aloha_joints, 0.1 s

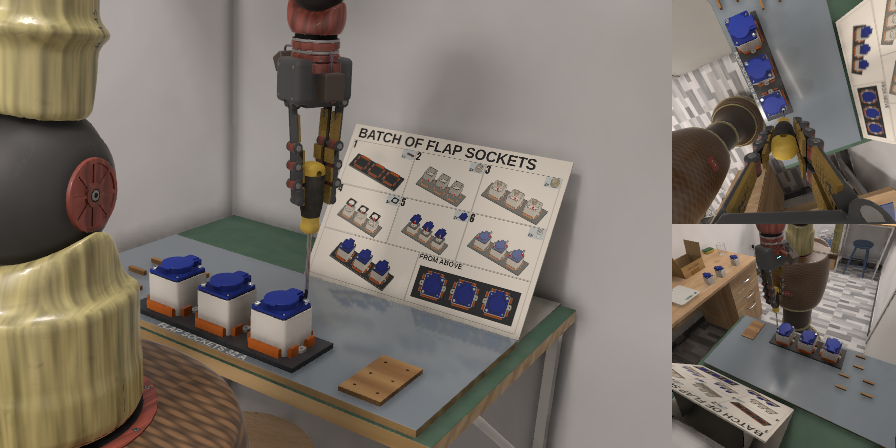R joints -13 6 30 94 0 50 122, 556 119 256, 0 -1 -100, 95 -32 0, 31. Torso joints 280. Camera -309 -507 559, 79 53 -31, 57 -82 5
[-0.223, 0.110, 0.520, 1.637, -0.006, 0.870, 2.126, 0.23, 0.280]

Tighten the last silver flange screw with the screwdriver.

[-0.221, 0.113, 0.518, 1.634, 0.004, 0.874, 1.620, 0.16, 0.280]
